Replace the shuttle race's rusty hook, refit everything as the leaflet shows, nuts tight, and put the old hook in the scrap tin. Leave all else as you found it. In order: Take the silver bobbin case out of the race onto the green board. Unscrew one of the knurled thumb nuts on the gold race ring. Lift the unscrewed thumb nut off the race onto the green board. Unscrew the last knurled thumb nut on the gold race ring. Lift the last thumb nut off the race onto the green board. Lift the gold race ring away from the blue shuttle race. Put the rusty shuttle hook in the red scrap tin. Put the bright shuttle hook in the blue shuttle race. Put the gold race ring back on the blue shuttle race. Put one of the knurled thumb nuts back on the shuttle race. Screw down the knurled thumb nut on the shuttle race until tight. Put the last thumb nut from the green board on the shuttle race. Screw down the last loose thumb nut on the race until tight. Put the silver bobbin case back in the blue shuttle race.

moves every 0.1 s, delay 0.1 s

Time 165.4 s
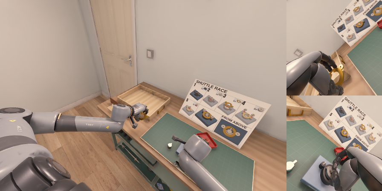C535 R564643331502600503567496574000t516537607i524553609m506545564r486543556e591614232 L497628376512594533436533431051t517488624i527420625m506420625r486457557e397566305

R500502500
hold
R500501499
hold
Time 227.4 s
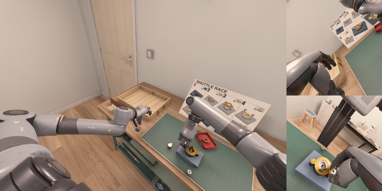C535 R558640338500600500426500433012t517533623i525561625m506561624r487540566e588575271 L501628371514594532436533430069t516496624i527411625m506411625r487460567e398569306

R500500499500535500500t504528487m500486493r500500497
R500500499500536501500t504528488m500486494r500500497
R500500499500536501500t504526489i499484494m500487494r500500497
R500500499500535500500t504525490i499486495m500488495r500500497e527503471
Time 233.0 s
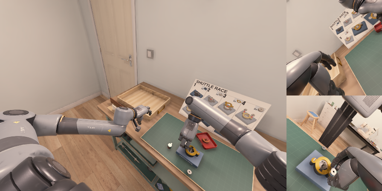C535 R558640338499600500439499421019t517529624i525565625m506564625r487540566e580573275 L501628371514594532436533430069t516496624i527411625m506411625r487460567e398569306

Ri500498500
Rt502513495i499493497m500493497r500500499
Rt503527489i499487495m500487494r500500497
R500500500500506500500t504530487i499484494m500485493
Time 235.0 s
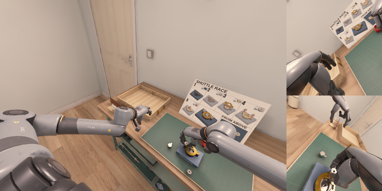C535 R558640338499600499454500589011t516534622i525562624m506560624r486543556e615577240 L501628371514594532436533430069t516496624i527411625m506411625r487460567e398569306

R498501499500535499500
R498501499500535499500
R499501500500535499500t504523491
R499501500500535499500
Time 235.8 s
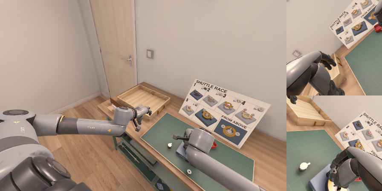C535 R558639338499600500554500584011t516534622i525561624m506560624r486543556e604595244 L501628371514594532436533430069t516496624i527411625m506411625r487460567e398569306

R501501501499536499500
R501501501499531499500t502514496i499493498m500494498
R501501501499518498500t500502500i500499500m500499500e486504512
Rt500499500i500501500m500501500
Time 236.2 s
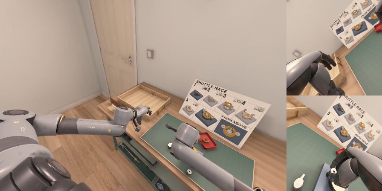C535 R558639338499600500580500560013t516532623i525562624m506560624r486543556e595599250 L501628371514594532436533430069t516496624i527411625m506411625r487460567e398569306

R501501500500497499500i500502500m500502500
R500501499500488500500t500499499i500503500m500502500
R500501499499477500500t500499499i500503500m500503500
R500500499500469500500t500493500i501507500m500508500r500499503
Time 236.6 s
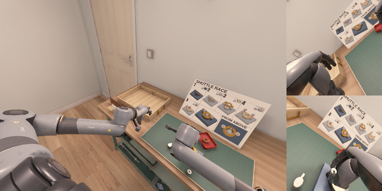C535 R558640338500600500563500577018t516530622i525565624m506564624r486543556e598598248 L501628371514594532436533430069t516496624i527411625m506411625r487460567e398569306

R500500499500466501500t501493501m500508500r500498506e525485482
R500500499500466501500i500504500m500505500r500498507
R500499499500466501500r500499506
R500499499500465501500r500499505
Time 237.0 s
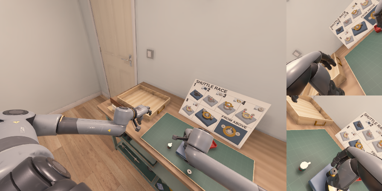C535 R557640338500600499524501597030t517524623i526570624m506570624r487541563e608591241 L501628371514594532436533430069t516496624i527411625m506411625r487460567e398569306

R501499500501465501500e517478490
R501499500501466501500
R502499500501466501500
R502499500500466501500
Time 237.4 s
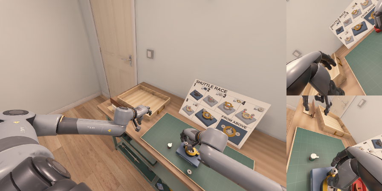C535 R557640338500600500473500596030t517524623i526570624m506570624r487540566e614582238 L501628371514594532436533430069t516496624i527411625m506411625r487460567e398569306

R502498501500466501500
R501499501500466501500
R501499501500466500500
R501499501500466500500
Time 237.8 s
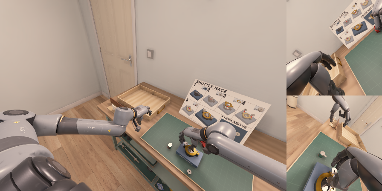C535 R558640338500600500429501571030t517524623i526570624m506570624r487540566e615573243 L501628371514594532436533430069t516496624i527411625m506411625r487460567e398569306

R501499501500466500500
R500499501500466501500
R499499501500465501500
R499499500500465500500
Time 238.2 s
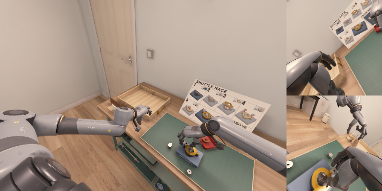C535 R558640338500600500404499527030t517524623i526570624m506570624r487540566e610574251 L501628371514594532436533430069t516496624i527411625m506411625r487460567e398569306

R499499500500466500500
R500500501499466500500
R500500501499466499500
R500499500500465499500
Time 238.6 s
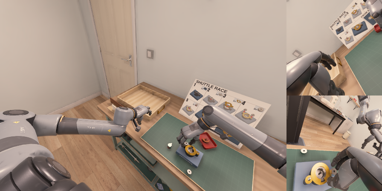C535 R558640338499600500403499476030t517524623i526570624m506570624r487540566e599575263 L501628371514594532436533430069t516496624i527411625m506411625r487460567e398569306

R500499500500465499500e469493528
R500500501500466499500
R500499501500466499500
R500499500500470499500t500504500i500497500m500497500
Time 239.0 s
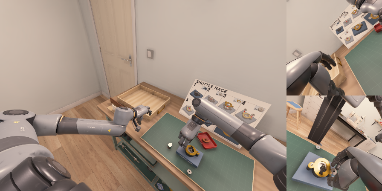C535 R557639338499600500431499427030t517524623i526570624m506570624r487540566e586573273 L501628371514594532436533430069t516496624i527411625m506411625r487460567e398569306

R500500500500482499500t500510500i499491500m500491500
R500500500t500503499i500499500m500499500
R501500500500499499500t501515496i500494499m500494498r500501498
Rt500502500i500498500m500498500r500500501
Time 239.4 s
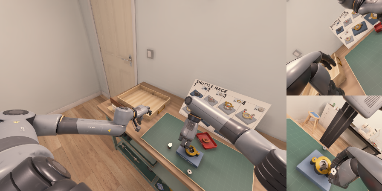C535 R558640338499600500439500421018t517531622i525565624m506565624r487540566e581572275 L501628371514594532436533430069t516496624i527411625m506411625r487460567e398569306

Rt500497501m500497501r500500501
Rt500499500i500501500m500500501r500500501
R500500499500505500500t502518493i499492497m500493496r500500498
R500500499499519500500t504534485i499484494m500485492r500500497e517500491
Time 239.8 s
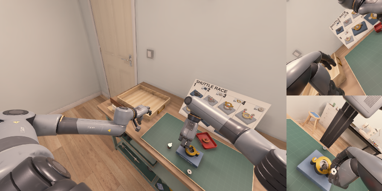C535 R558640338500600500437500422014t517533622i525563624m506562624r487540566e582572275 L501628371514594532436533430069t516496624i527411625m506411625r487460567e398569306

R500500499499531500500t504531486r500500497
R499500499500535500500t504528487i499487495m500488494r500500497
R499500498500535500500t505528487i499486495r500500497
R499500499500535501500t505532484i499484494m500486493r500500497e533502472
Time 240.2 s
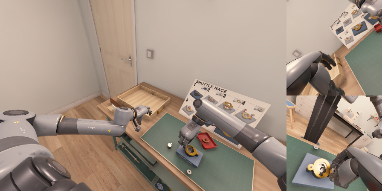C535 R558640338500600499406500466010t516535622i525561623m506561623r487540562e594574267 L501629371514594532436533430069t516496624i527411625m506411625r487460567e398569306

R499500499500535501500t506535481i499482493m500484492r500500497
R499500499500535500500t506534482i499483493m500485493r500500497
R499500499500535500500t506533483
R499500499501535500500t506532483r500501498
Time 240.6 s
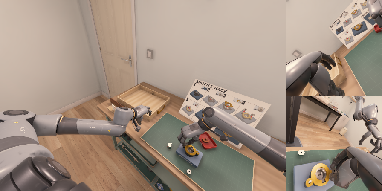C535 R558640338500600499401500512010t516535622i525561623m506561623r487540559e606574255 L501628371514594532436533430069t516496624i527411625m506411625r487460567e398569306

R499500500501535500500e520493475
R499500500500535500500t506531485i499484494m500486494
R499500500500535501500r500501499
R499500500500535501500
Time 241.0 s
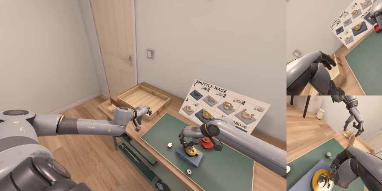C535 R558640338500600500420500560010t517535622i525562624m506561623r487541557e614571246 L501628371514594532436533430069t516496624i527411625m506411625r487460567e398569306

R499501500500534500500t505529486i499485494m500487494r500501499
R498501500499534500500
R498501500499535500500t505528486m500488494
R498501500500535500500t505528487
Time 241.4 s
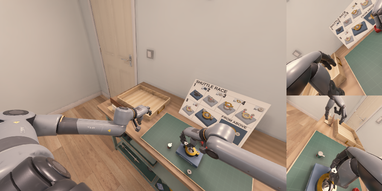C535 R557640338500600499460501592010t517535622i525561623m506561623r486542557e615575240 L501628371514594532436533430069t516496624i527411625m506411625r487460567e398569306

R499501500500536500500i499486495
R499501501500536499500t505528486
R499501501499535499500
R500501501499535499500e484518513
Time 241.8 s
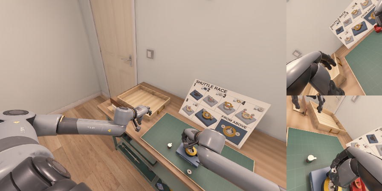C535 R557640338499600500511500599010t517535622i525562624m506562623r486542557e611586240 L501628371514594532436533430069t516496624i527411625m506411625r487460567e398569306

R500501501499536499500t505529486i499484494m500487494
R501501502499536499500
R501501502499536499500e477514520
R502501502499536499500
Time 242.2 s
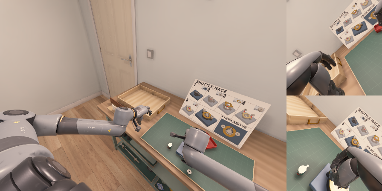C535 R557640338499600501559500581010t517535622i525562624m506561623r486542557e603593247 L501628371514594532436533430069t516496624i527411625m506411625r487460567e398569306

R502501502499531499500t503518493i499490497m500492497
R502501501499518499500t500503499i500498500m500499500
Rt500499500i500501500m500501500
R502501500499497499500i500502500m500502500
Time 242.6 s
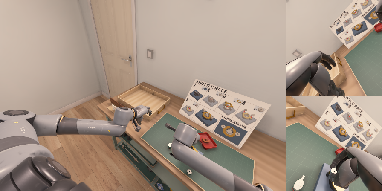C535 R558640338499600501580500560013t516533622i525562624m506562623r486542557e597596251 L501628371514594532436533430069t516496624i527411625m506411625r487460567e398569306

R501501500499489500500t501500500i500503500m500502500
R501501499499478500500t500499500i500503500m500503500
R501501499499469500500t500493500i501506500m500506500r500499503e524486484
R501501498500466500500t500491501m500506501r500498506
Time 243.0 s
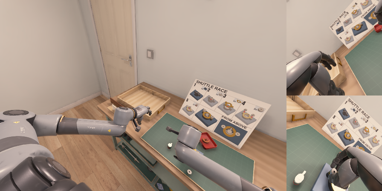C535 R558640338500600500558500581019t517530623i525566624m506566623r487542557e603593247 L501628371514594532436533430069t516496624i527411625m506411625r487460567e398569306

R501500499500466501500i500504501m500504501r500498507
R500500499500465501500t500497501r500499506
R500499499500465501500r500500504e518480486
R501500499500466501500r500500503
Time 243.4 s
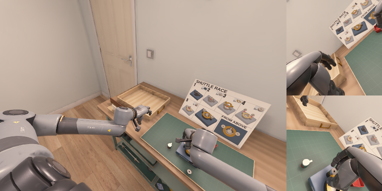C535 R557640338500600500511500599030t517523624i526570625m506570624r487540565e611586241 L501628371514594532436533430069t516496624i527411625m506411625r487460567e398569306

R501500499500466501500
R501499499500466501500
R502499500500466501500
R502499501500466501500
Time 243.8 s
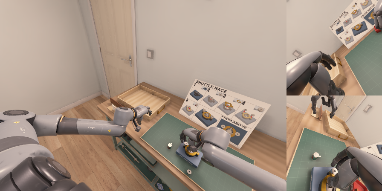C535 R557640338500600500455500589030t517524624i526570625m506570624r487540567e615576240 L501629371514594532436533430069t516496624i527411625m506411625r487460567e398569306

R502500501500466501500
R502499501500466501500
R501499501500466500500
R501499501500466500500
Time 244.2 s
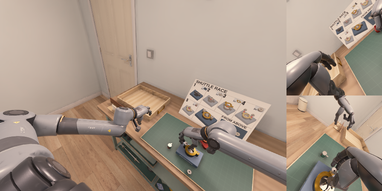C535 R558640338501600500417501556030t517524624i526570625m506570624r487540567e614569246 L501629371514594532436533430069t516496624i527411625m506411625r487460567e398569306

R499500500500465501500
R499499500500465501500
R499499500499466500500
R499499501499466500500
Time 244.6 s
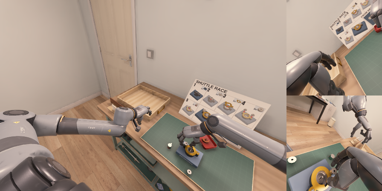C535 R558640338500600500401500515030t517524624i526570625m506570624r487540567e608573254 L501629371514594532436533430069t516496624i527411625m506411625r487460567e398569306

R499500501500465500500
R500500500500465500500e473497529
R500499500499465499500
R500499501499466499500
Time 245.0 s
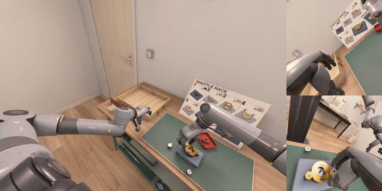C535 R558640338499600500407499463030t517524624i526570625m506570624r487540567e596572266 L501628371514594532436533430069t516496624i527411625m506411625r487460567e398569306

R499499501500466499500
R500499500500465499500
R500499500500470499500t500505500i500495500m500496501
R500500500499483499500i499494500m500491501
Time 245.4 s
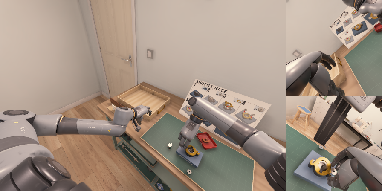C535 R557640338499600500435499424028t517525624i526569625m506569624r487540567e583572275 L501628371514594532436533430069t516496624i527411625m506411625r487460567e398569306

R500500500500493499500t500505500i499494500m500495500
Rt500505500i499494500m500494500
Rt500504500
Rt500504500m500497500
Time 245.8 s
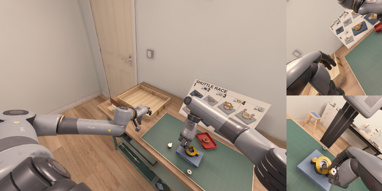C535 R557640338499600500440500420015t517531624i525562625m506562625r487540567e581572276 L501628371514594532436533430069t516496624i527411625m506411625r487460567e398569306

Rt501509497i500494498m500496497r500500499
R500500500499506500500t502519493i499489496m500491495r500500497
R501500500499519500500t502521492i499488496m500490495e517499490
R500500499500530500500i499489496r500500497
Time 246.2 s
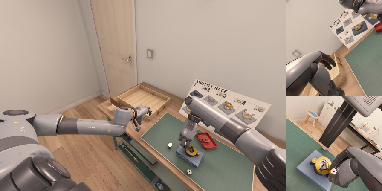C535 R558640338500600499430499429011t517533623i525561625m506560624r487540564e584572274 L501628371514594532436533430069t516496624i527411625m506411625r487460567e398569306

R500500499501535500500t503520492i499488495r500500497
R500500499500536501500r500500497e535503475
R500500499500535501500i499489496r500500497
R500500499500535500500t503522491i499488496m500489495r500500497
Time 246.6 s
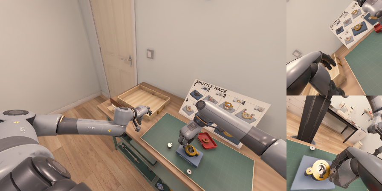C535 R557640338500600500402500479011t517533623i525560624m506560624r487540560e598573264 L501628371514594532436533430069t516496624i527411625m506411625r487460567e398569306

R500500499500535500500t503523491
R500500499500535501500r500501498e525496473
R500500500500535501500
R501500500500535500500t504521492r500501499
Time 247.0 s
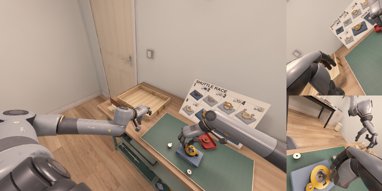C535 R557640338500600499403500524011t516533623i525560624m506561624r487541558e609572253 L501628371514594532436533430069t516496624i527411625m506411625r487460567e398569306

R501500500500535500500i499489496m500490496r500501499
R501500500500535500500t503519493r500501499
R501500499500535500500r500501499
R500500499500534500500i499489496r500501499
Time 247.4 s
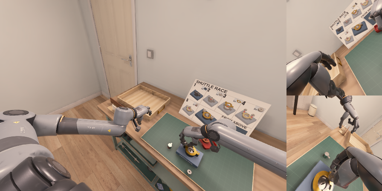C535 R558640338500600499429500570011t517533623i525561624m506561624r487542557e615568245 L501629371514594532436533430069t516496624i527411625m506411625r487460567e398569306

R500501499500534500500
R500501498500535499500
R500501499500535499500t503518494m500491496 L501499499
R500501499499535499500e493525498
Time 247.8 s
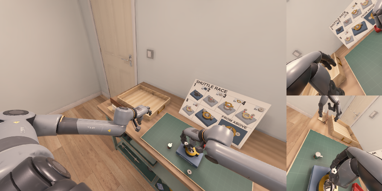C535 R557640338499600500478500598011t517534623i525561624m506561624r486543556e616575240 L501628371514594532436533430069t516496624i527411625m506411625r487460567e398569306

R500501499499536499500
R500501500499536499500e488520508 L499500500
R500501500500535499500
R500502500499536499500
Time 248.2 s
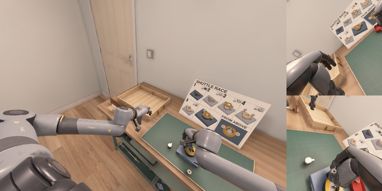C535 R557640338499600501530500595011t517534623i525561624m506561624r486543556e611584243 L501628371514594532436533430069t516496624i527411625m506411625r487460567e398569306

R501501500499536499500e480516519
R501501500499536498500
R501501500499536498500
R501501500499530499500t501511497i499494498m500494498
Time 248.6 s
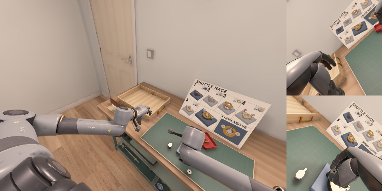C535 R558640338499600501570500572011t517533623i525561624m506561624r486543556e602591251 L501628371514594532436533430069t516496624i527411625m506411625r487460567e398569306

R501501500499517499500t500502500i500499500m500499500
Rt500499500i500501500m500501500
R501501499500497500500i500502500m500502500
R501501499500488500500t500499499i500503500m500503500e511493494
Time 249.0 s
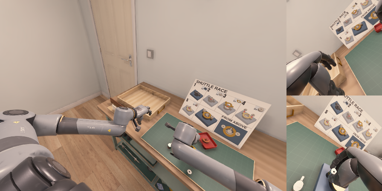C535 R558640339499600500579500562015t517531623i525562624m506562624r486543556e598593253 L501628371514594532436533430069t516496624i527411625m506411625r487460567e398569306

R500501499500477500500t500498500i500503500m500503500
R500500499500468500500t500493500i501507500m500507500r500499503
R500500498500465501500t500493500r500499505
R500499499500465501500t500495500m500505500r500499505e522482482
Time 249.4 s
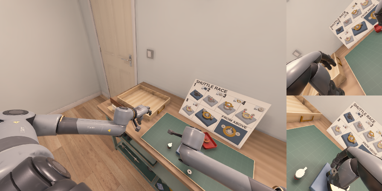C535 R558640338500600500542500591028t517525623i526569624m506569624r487542560e607588247 L501628371514594532436533430069t516496624i527411625m506411625r487460567e398569306

R500499499500464501500r500499505
R500499499500464501500r500499505
R500499500501465501500r500499505
R500499500501465501500
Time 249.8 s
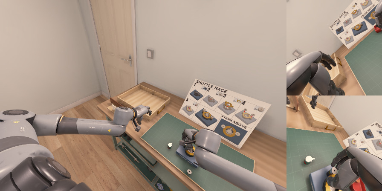C535 R557640338500600499497501600030t517524623i526570624m506570624r487541565e614580241 L501628371514594532436533430069t516496624i527411625m506411625r487460567e398569306

R501499500501465501500t500499501e509473500
R502499500501464501500
R502499501500465501500
R501498501500466501500
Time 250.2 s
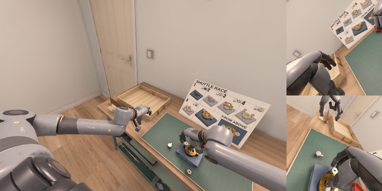C535 R558640338500600499443501582030t517524624i526570624m506570624r487540567e616568243 L501628371514594532436533430069t516496624i527411625m506411625r487460567e398569306

R502498502501465501500
R502499502501465500500
R500499501501465500500
R499498501500464501500
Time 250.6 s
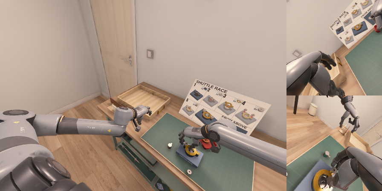C535 R558640338501600500413501548031t517523624i526570624m506570624r487540567e613566249 L501628371514594532436533430069t516496624i527411625m506411625r487460567e398569306

R499499500500465501500
R498499500500470501500t500506499i500496500m500496500
R499499501500482500500i499491500m500490500
R500500501500493500500i499490500m500490500
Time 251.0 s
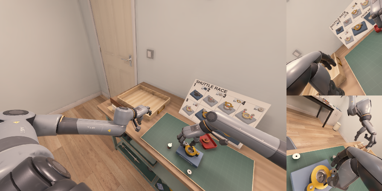C535 R558640338499600500400499509023t517527623i525566625m506566625r487540567e607570256 L501628371514594532436533430069t516496624i527411625m506411625r487460567e398569306

Rt500504500i500495500m500495500
Ri500499500m500499500
Ri500501500m500501500
Rt500504500
Rt500509497i499493498m500494497r500500499
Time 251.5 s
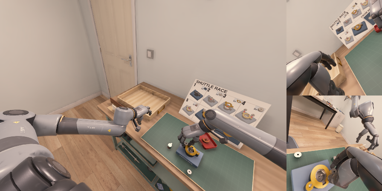C535 R558640338499600500400499508015t517532624i525563625m506563625r487540567e607571257 L501628371514594532436533430069t516496624i527411625m506411625r487460567e398569306

Rt502523491i499486495m500487494r500500497
R500499500500510500500t504531485i498481492m500482491
R500499500500523500500t504530486i499482493m500484492r500500497
R500499499500530500500m500484493r500500497e517488480
R500499499500532500500t504528487m500485493r500500497
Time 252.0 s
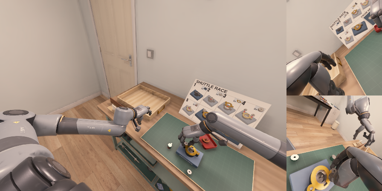C535 R557640338500600500404500530010t517534622i525561624m506560624r487541563e611568251 L501628371514594532436533430069t516496624i527411625m506411625r487460567e398569306

R500499500500532500500t503526489i499484494m500486494r500500497
R501499500500532500500t503523491i499486495m500487494r500500497
R501499499500531500500t503521492i499487496m500488495
R500499499500531500500t502518493i499488496m500490495r500501497
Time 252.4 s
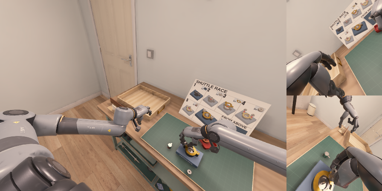C535 R558640338500600500432500574010t517534623i525561625m506561624r487541559e616563246 L501628371514594532436533430069t516496624i527411625m506411625r487460567e398569306

R499499499500531500500t502516494i499489496m500491496
R499500499500531500500t502515495i499491497
R500500499499532500500t503514495r500501499
R500500499499532499500
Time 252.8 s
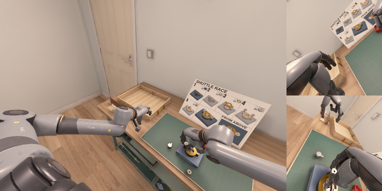C535 R557640338499600500467500594011t516534623i525560624m506561624r487542557e616571242 L501628371514594532436533430069t516496624i527411625m506411625r487460567e398569306

R500500499500532499500t504515495
R500500499500532499500t504518494i499490497m500489496r500501500e491518506
R501500499499532499500t505519493i499489496m500488495
R501500499499532499500
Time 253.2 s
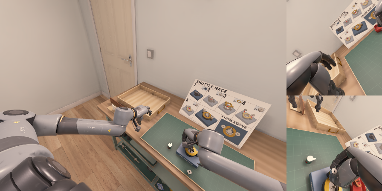C535 R557640338499600500513500599011t515534622i525560625m506561625r486543556e612579244 L501628371514594532436533430069t516496624i527411625m506411625r487460567e398569306

R501500499499522499500
R501500499499510499500t506518494m500489495
hold
hold
